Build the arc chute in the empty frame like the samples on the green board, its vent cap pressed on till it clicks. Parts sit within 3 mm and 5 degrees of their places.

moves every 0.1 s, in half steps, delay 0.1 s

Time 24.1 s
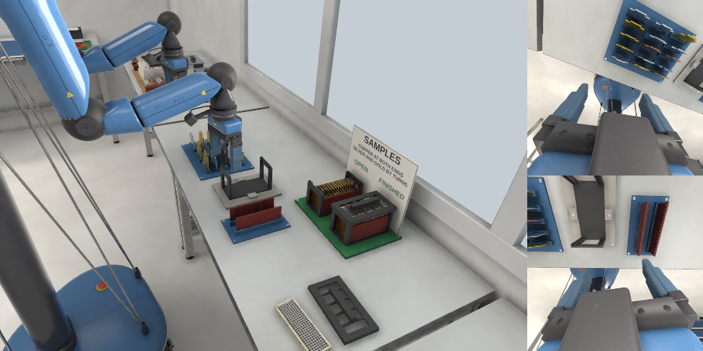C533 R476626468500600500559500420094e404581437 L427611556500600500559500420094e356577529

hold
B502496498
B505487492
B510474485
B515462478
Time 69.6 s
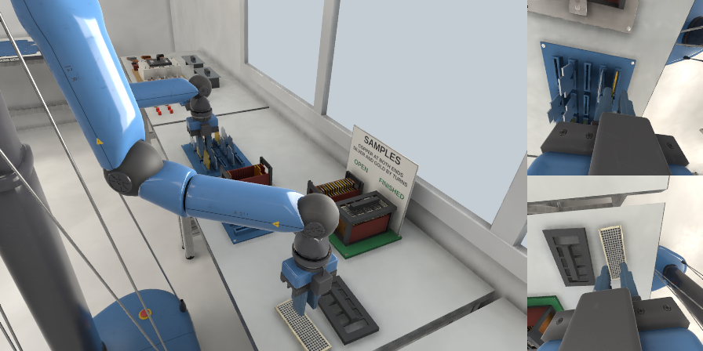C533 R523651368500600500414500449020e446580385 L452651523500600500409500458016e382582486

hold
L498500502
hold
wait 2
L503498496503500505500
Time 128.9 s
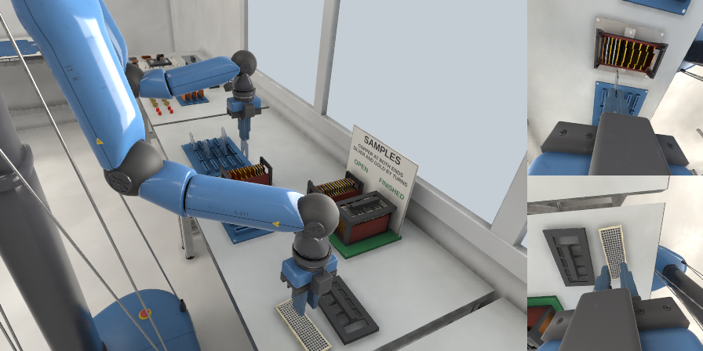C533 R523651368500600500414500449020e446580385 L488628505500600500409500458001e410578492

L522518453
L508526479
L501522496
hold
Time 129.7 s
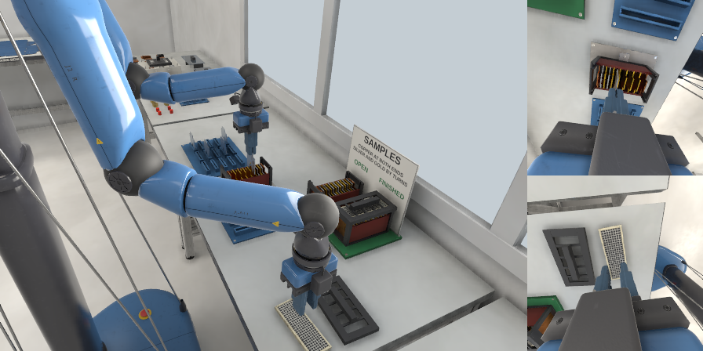C533 R523651368500600500414500449020e446580385 L493633494500600500409500458001e413577489

L500506500
L500510502
L500512500
L500518500
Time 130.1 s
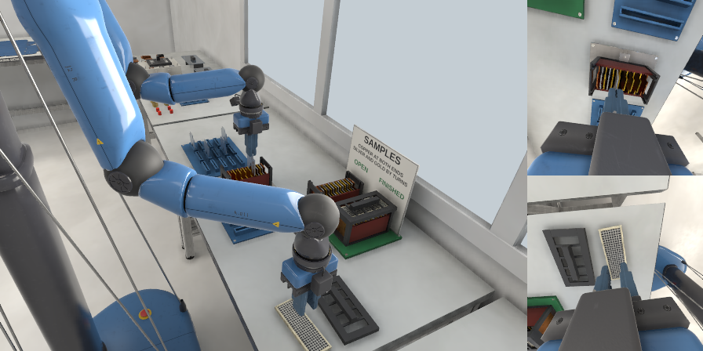C533 R523651368500600500414500449020e446580385 L493635494500600500409500458001e413577489

L500526500
L500536500
L500540500
L500534500
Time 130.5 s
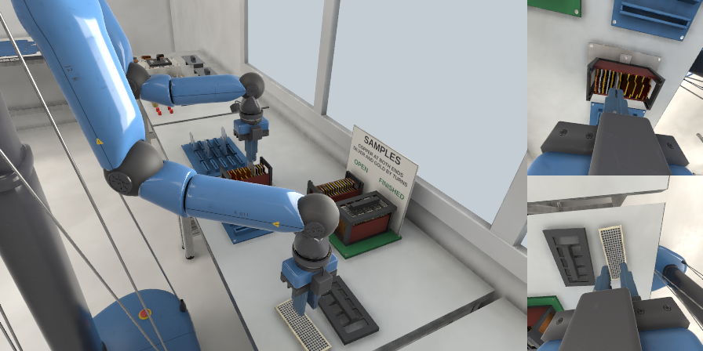C533 R523651368500600500414500449020e446580385 L493641494500600500409500458001e414577489

L500526500
L498516500
L498506500
hold
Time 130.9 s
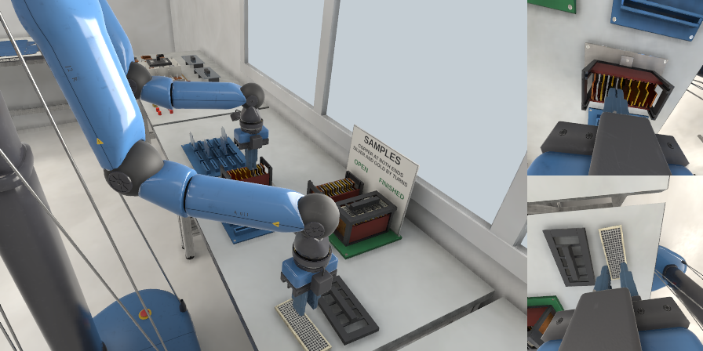C533 R523651368500600500414500449020e446580385 L493647494500600500409500458001e414577489

hold
L500500500500500500510
L500500500500500500508
hold
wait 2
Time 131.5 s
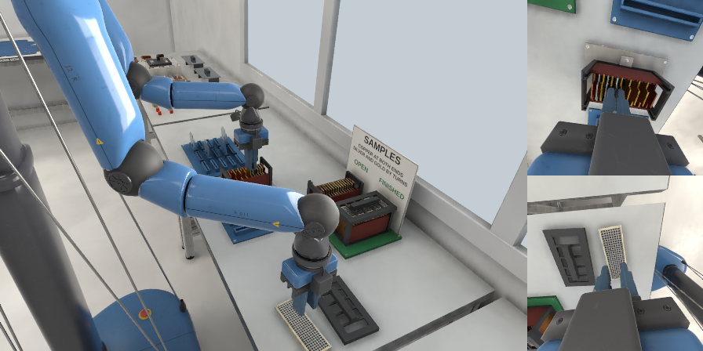C533 R523651368500600500414500449020e446580385 L493647494500600500409500458009e414577489

hold
L498494502
L496482507
L490472520
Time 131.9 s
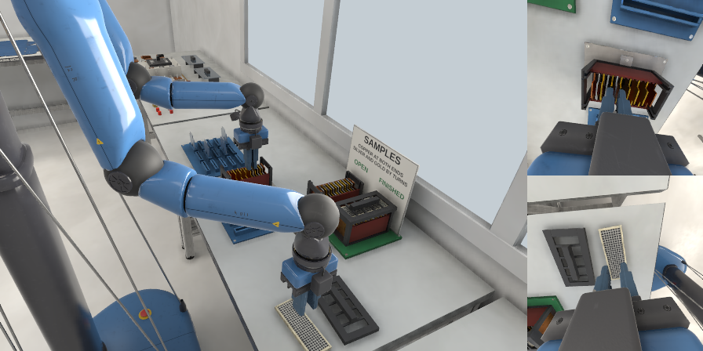C533 R523651368500600500414500449020e446580385 L493645495500600500409500458009e414577489

L473478552
L460490577
L452498592
L452500596
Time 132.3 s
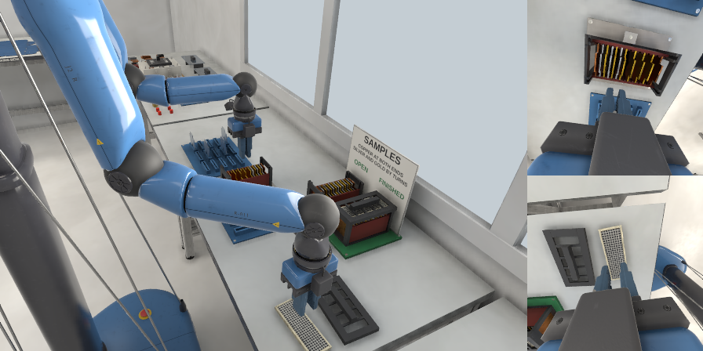C533 R523651368500600500414500449020e446580385 L487642507500600500409500458009e409578491

L452500596
L452500596
L452500596
L452500596
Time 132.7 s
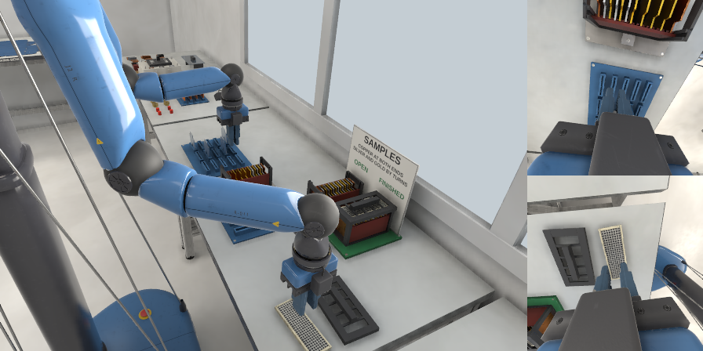C533 R523651368500600500414500449020e446580385 L476642529500600499409500458009e404579495

L454500595
L460504586
L473524560
L485540532
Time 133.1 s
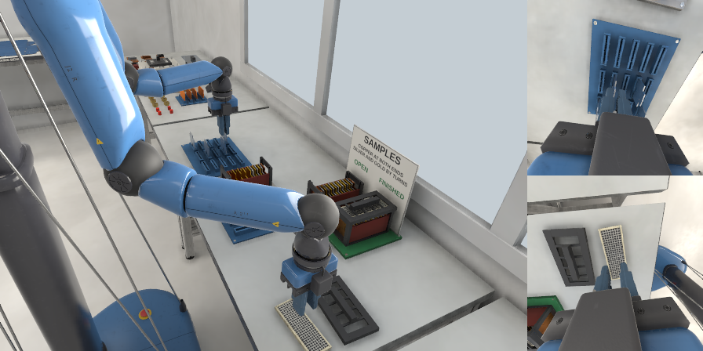C533 R523651368500600500414500449020e446580385 L467643548500600500409500458009e402579500

L494536511
L500524502
hold
hold
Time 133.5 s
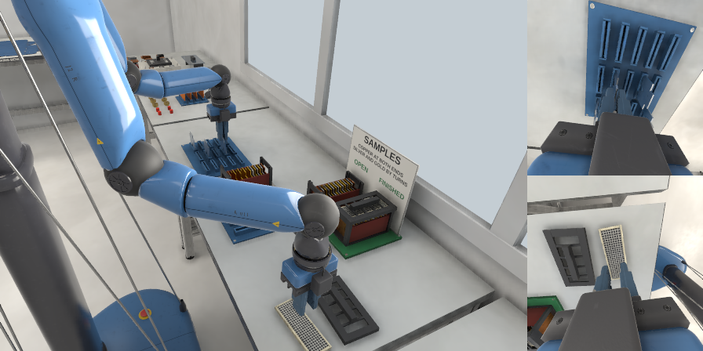C533 R524651368500600500414500449020e446580385 L465651551500600500409500458009e403579502

hold
hold
L500500500500500500491
hold
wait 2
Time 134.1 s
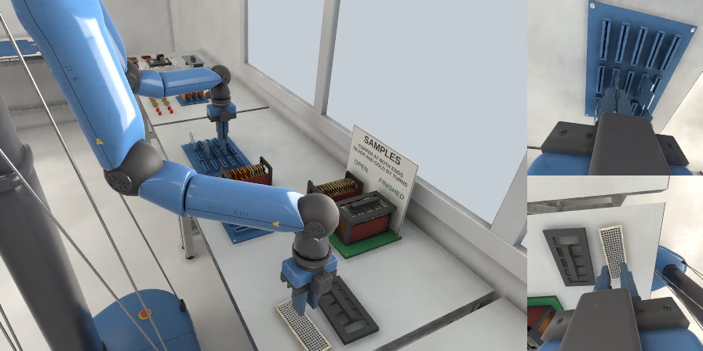C533 R523651368500600500414500449020e446580385 L465651551500600500409500458009e403579502

hold
L498500500
L498496500
L498480500
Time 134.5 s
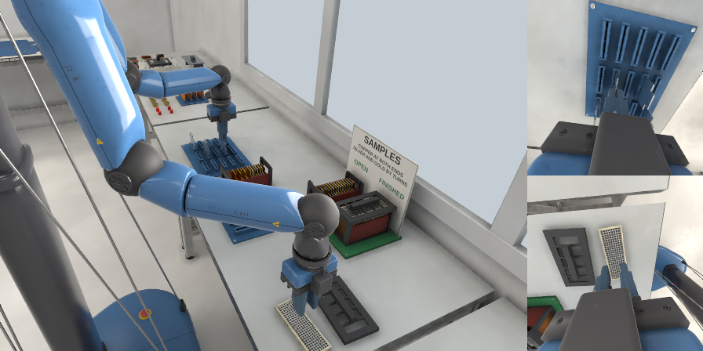C533 R523651368500600500414500449020e446580385 L465651551500600500409500458001e403579502

L500458498
L500430498
L504414489
L514418464
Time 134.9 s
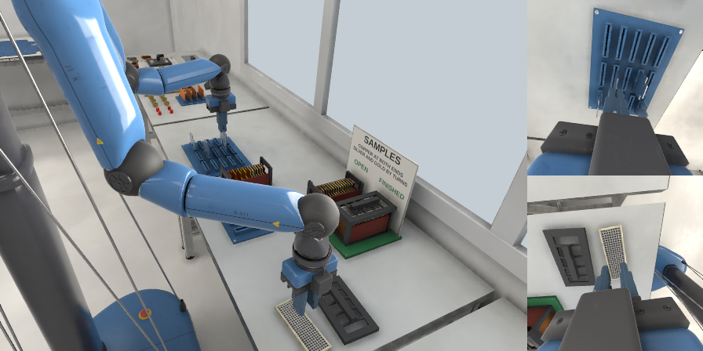C533 R523651368500600500414500449020e446580385 L466637550500600500409500458001e402579501

L525436438
L533464417
L538488406
L538498404
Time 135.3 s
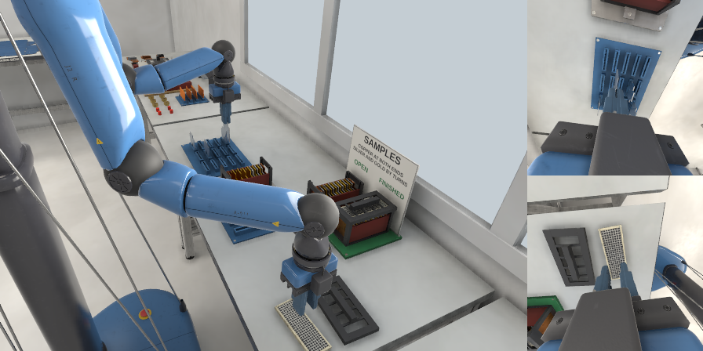C533 R523651368500600500414500449020e446580385 L471628536500600500409500458001e402579498

L540500404
L538500404
L538500404
L540500404
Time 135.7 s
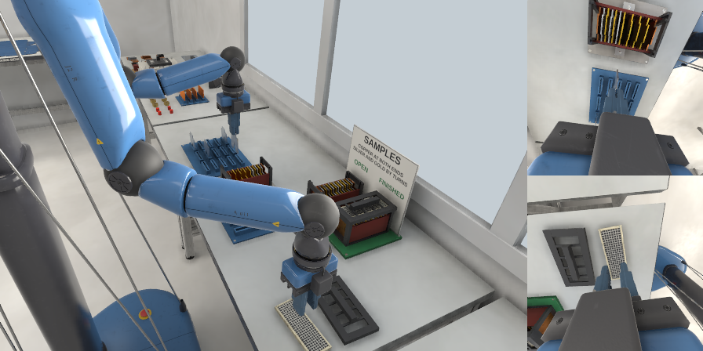C533 R523651368500600500414500449020e446580385 L480628515500600501409500458001e403580493

L541502408
L537506418
L527514436
L516522464
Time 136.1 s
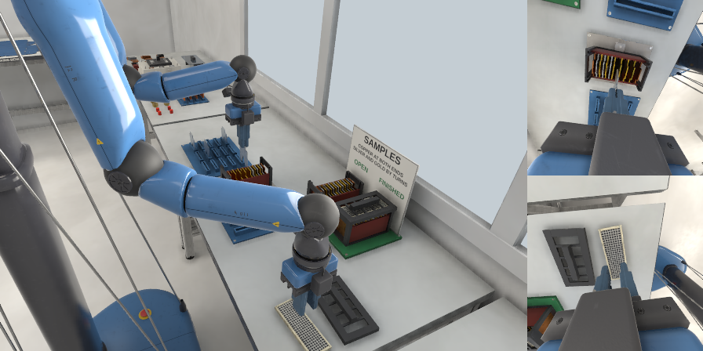C533 R524651368500600500414500449020e446580385 L488630494500600501409500458001e409578489

L506526489
L500516498
hold
hold
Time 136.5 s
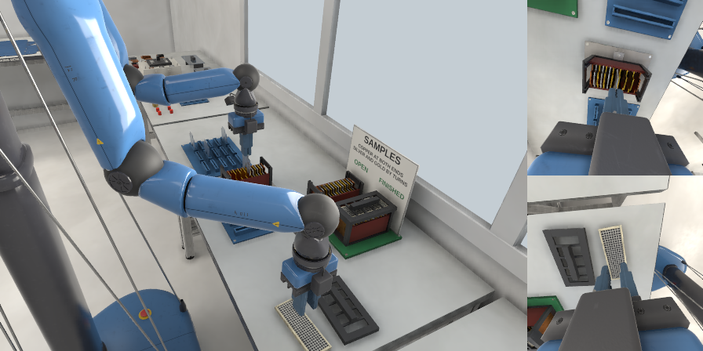C533 R523651368500600500414500449020e446580385 L489633493500600500409500458001e410578488

hold
L500502500
L500508502500500498500
L500512502
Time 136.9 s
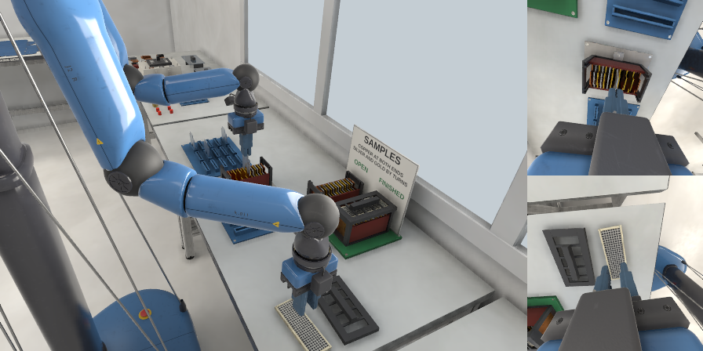C533 R523651368500600500414500449020e446580385 L489634493500600500409500458001e409578488

L498514500
L500520500
L500530500
L500536500
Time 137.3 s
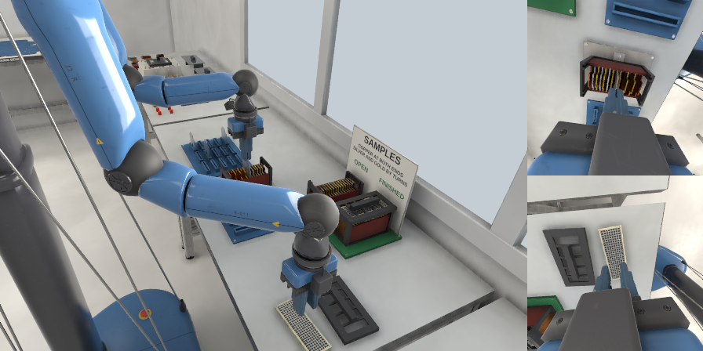C533 R523651368500600500414500449020e446580385 L489638493501600500409501458001e409578488

L500540500
L500534500
L498524500
L498512500
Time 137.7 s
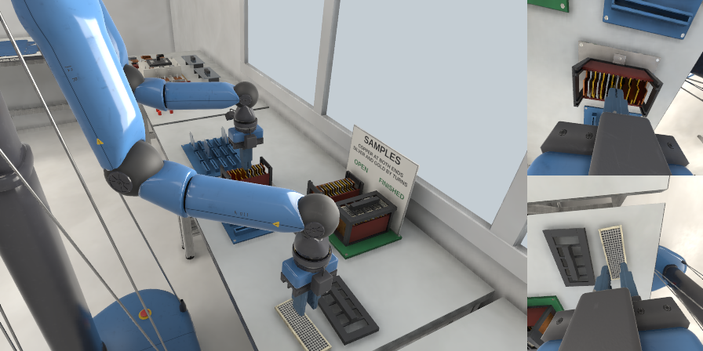C533 R524651368500600500414500449020e446580385 L489646493500600500409501458001e410578488

hold
L500500500
hold
hold
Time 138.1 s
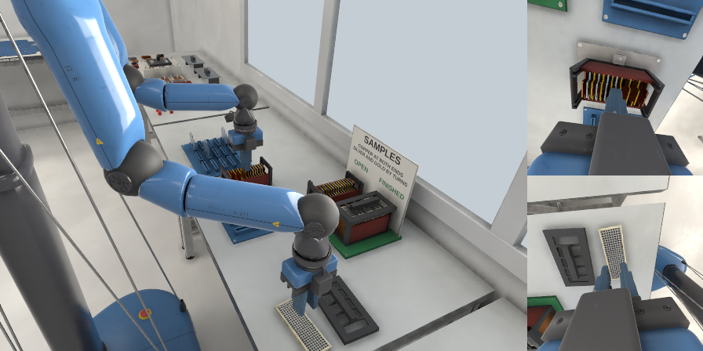C533 R523651368500600500414500449020e446580385 L489647493501600500409501458000e410578488

hold
hold
L500500500500500500510
hold
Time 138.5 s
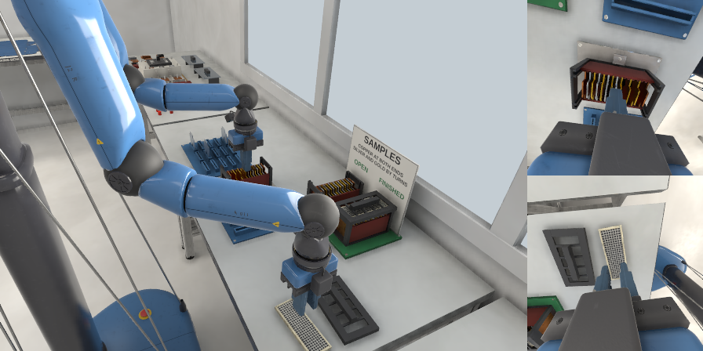C533 R523651368500600500414500449020e446580385 L489647493501600500409501458000e410578488

hold
hold
L498498500
L495488503
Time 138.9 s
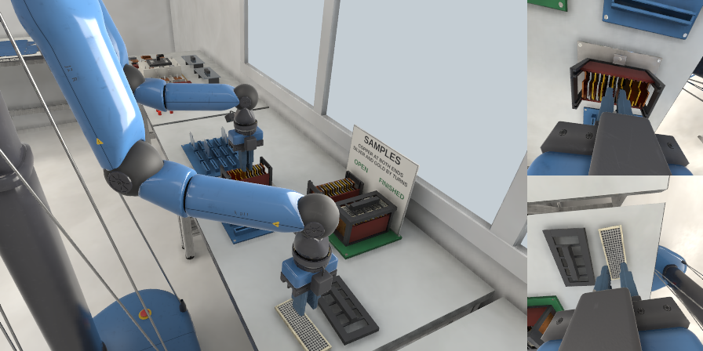C533 R523651368500600500414500449020e446580385 L489647493501600500409501458010e410578488

L490474510
L472476535
L450486563500500502500
L435494578
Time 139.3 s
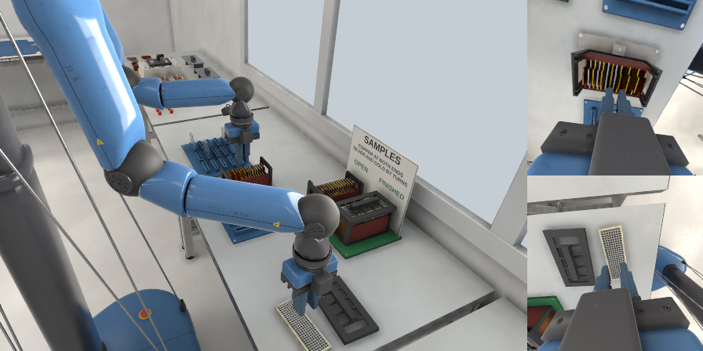C533 R524651368500600500414500449020e446580385 L483643500500600500409500458010e404580490

L430498583
L429500585
L429500585
L430500583
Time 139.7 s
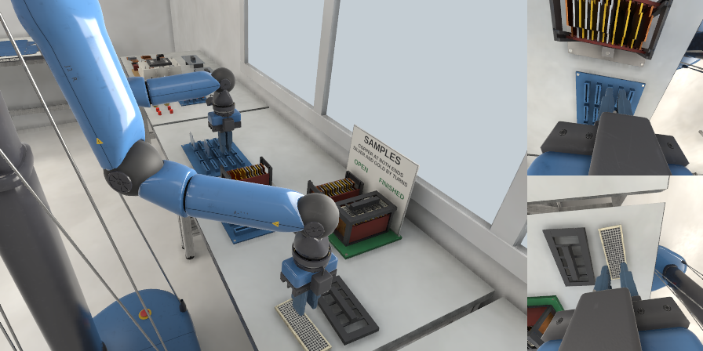C533 R523651368500600500414500449020e446580385 L470642517500600500409500458010e395581491

L432500584
L435500587
L443502588
L459518571
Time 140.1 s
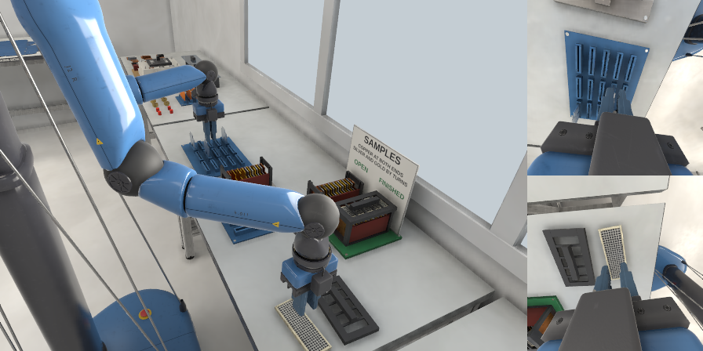C533 R523651368500600500414500449020e446580385 L454642538500600499409500458010e389582491

L479536545
L491538523
L498530508
L500518500
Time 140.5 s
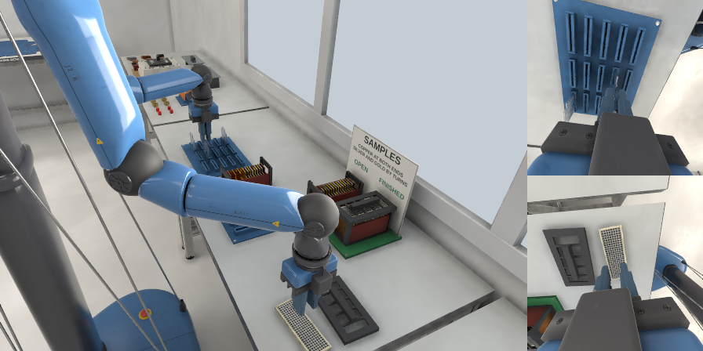C533 R523651368500600500414500449020e446580385 L451649544500600500409500458010e390582493

hold
hold
hold
L500500500500500500490
hold
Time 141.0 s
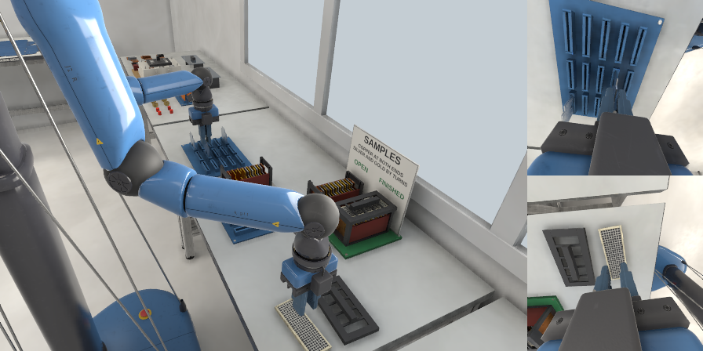C533 R523651368500600500414500449020e446580385 L451651544500600500409500458010e390582493

hold
L500498500
hold
L498486500
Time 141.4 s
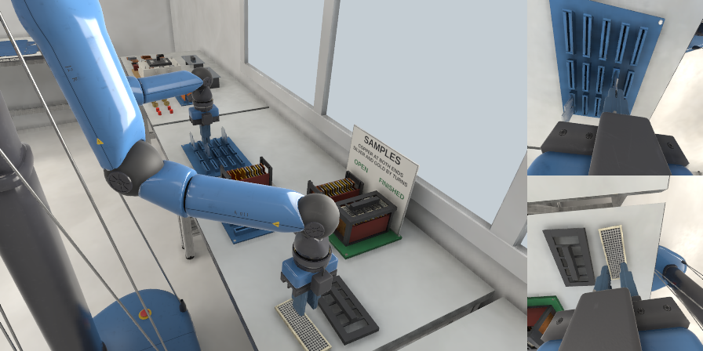C533 R523651368500600500414500449020e446580385 L451651544500600500409500458002e390582493

L498468500
L500438498
L503414496
L517412477
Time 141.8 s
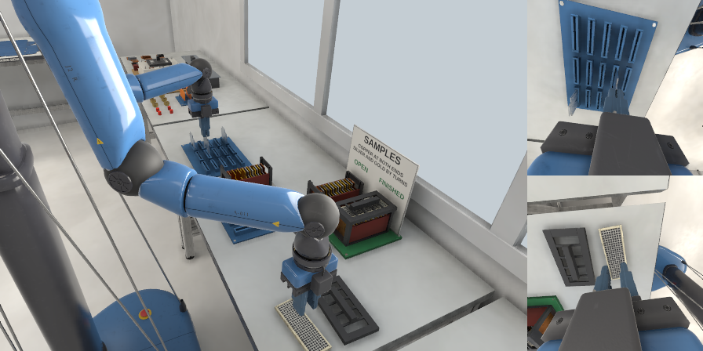C533 R523651368500600500414500449020e446580385 L451641544500600500409500458001e389582492

L534428454
L551454433
L559482420
L563496413
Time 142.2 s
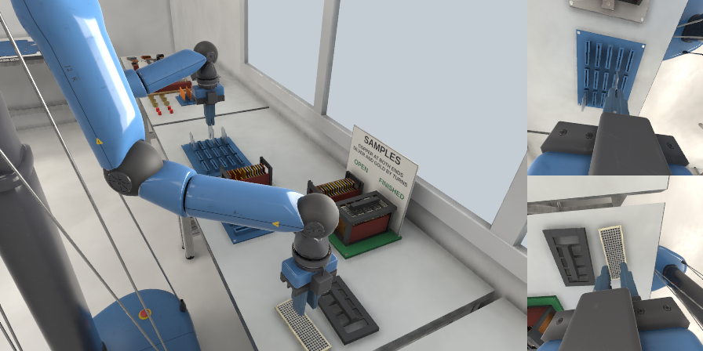C533 R523651368500600500414500449020e446580385 L459628532500600501409500458001e391582492

L561500413
L561500413498500498500
L561500413
L559500412
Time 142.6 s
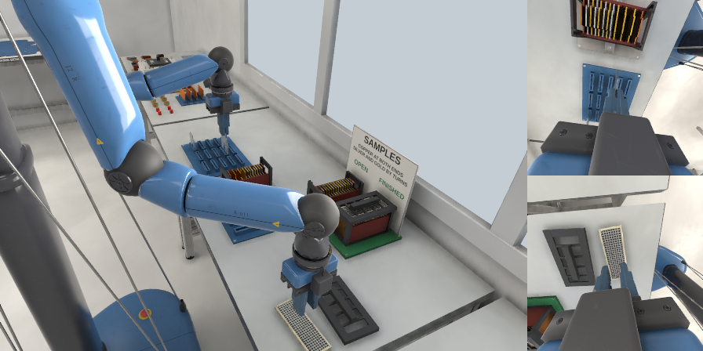C533 R523651368500600500414500449020e446580385 L472628513500600500409500458001e395581491

L559500412
L550506418
L537512430
L521520455
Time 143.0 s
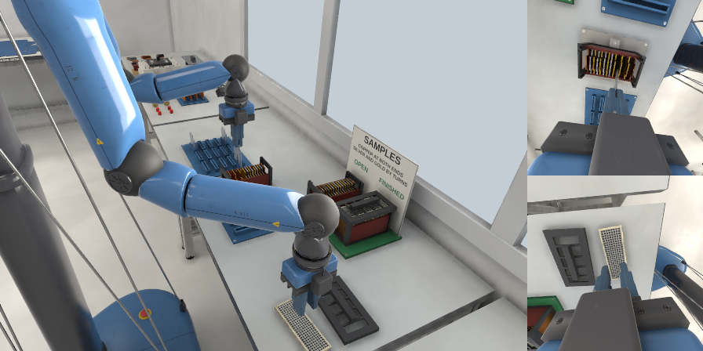C533 R524651368500600500414500449020e446580385 L484629495500600500409500458001e403580489

L510528482
L503522496
L500508500
hold
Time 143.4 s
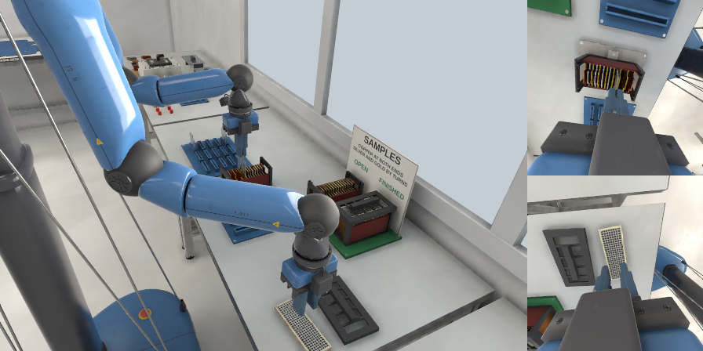C533 R523651368500600500414500449020e446580385 L486633491500600500409500458001e406579488

hold
L500502500
L500508500
L500512500
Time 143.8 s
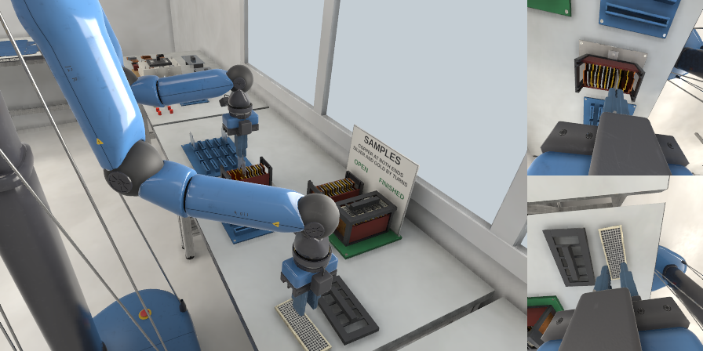C533 R523651368500600500414500449020e446580385 L486634491500600500409500458001e406579488

L500514500
L500520500
L498530500
L498536500
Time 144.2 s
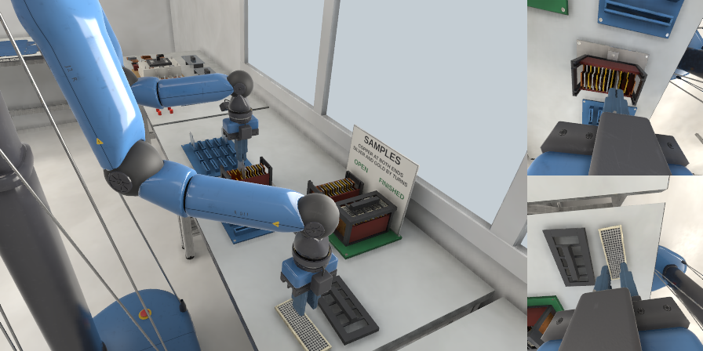C533 R523651368500600500414500449020e446580385 L486639491500600500409500458001e405579488

L500538500
L500532500
L500524500
L500512500
